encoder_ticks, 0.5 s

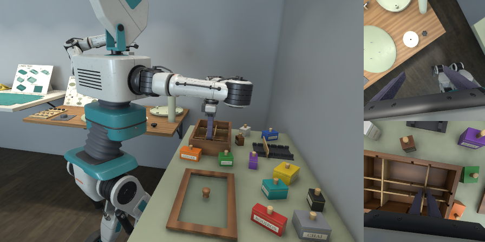R joints 82 77 -86 127 86 -87 113, 344 -321 64, 0 0 -100, -89 -46 0, 16. L joints 141 66 -114 113 -63 104 -134, 359 320 276, 0 0 -100, 0 -100 0, 128. Torso joints 325. Camera -531 -839 480, 74 59 -32, 62 -78 2
2976,2927,1064,3498,3022,1055,3334,16,3651,2799,752,3337,1334,3226,527,128,325

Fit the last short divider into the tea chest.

3028,2946,1133,3367,3092,960,2881,21,3651,2799,752,3336,1334,3226,527,128,325
